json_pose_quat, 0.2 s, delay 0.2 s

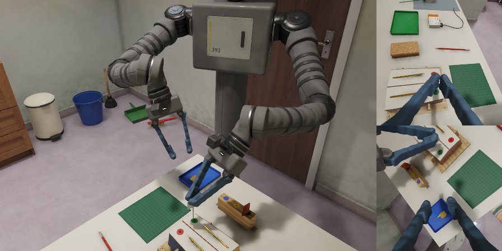R 612 -13 180, 14 38 -91, 49 -83 -27, 34. L 755 77 147, 54 -47 -70, -65 -76 0, 0. Camera 1263 266 708, -79 -31 -53, -35 94 -2
{"right": {"position": [0.612, -0.013, 0.180], "rotation": [0.171, -0.949, -0.237, -0.118], "gripper": 0.034}, "left": {"position": [0.755, 0.077, 0.147], "rotation": [0.135, 0.864, -0.322, 0.363], "gripper": 0.000}}

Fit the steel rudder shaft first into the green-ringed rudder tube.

{"right": {"position": [0.630, -0.017, 0.207], "rotation": [0.167, -0.901, -0.339, -0.214]}}
